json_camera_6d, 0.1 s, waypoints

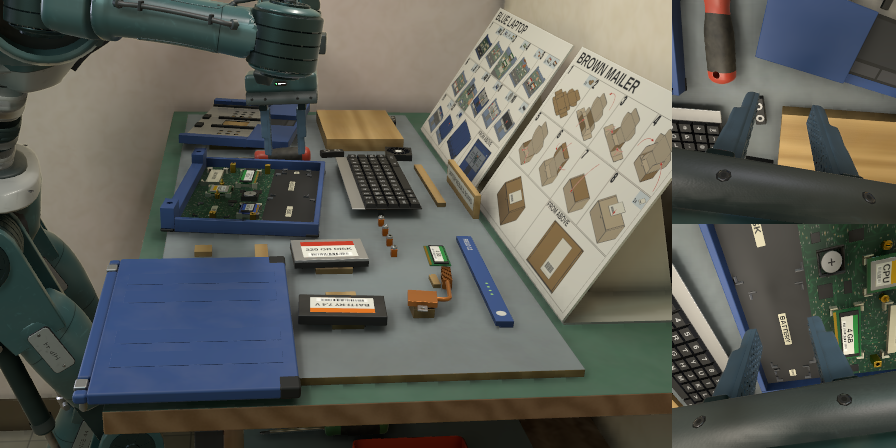R -82 -125 1409, 3 94 34, -100 3 2, 42. L -66 -243 1631, -3 93 37, 4 -37 93, 44. Base. Camera 506, 3 -93 -37
{"right": {"position": [-0.082, -0.125, 1.409], "rotation": [-0.008, 0.338, -0.941, -0.999, 0.026, 0.018], "gripper": 0.042}, "left": {"position": [-0.066, -0.243, 1.631], "rotation": [-0.999, -0.043, 0.026, 0.040, -0.368, 0.929], "gripper": 0.044}, "base": [0.000, 0.000, 0.000]}

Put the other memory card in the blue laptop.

{"right": {"position": [-0.044, -0.108, 1.374], "rotation": [-0.026, 0.326, -0.945, -0.999, 0.035, 0.039], "gripper": 0.042}, "left": {"position": [-0.066, -0.243, 1.632], "rotation": [-0.999, -0.044, 0.032, 0.046, -0.369, 0.928], "gripper": 0.044}, "base": [0.000, 0.000, 0.000]}
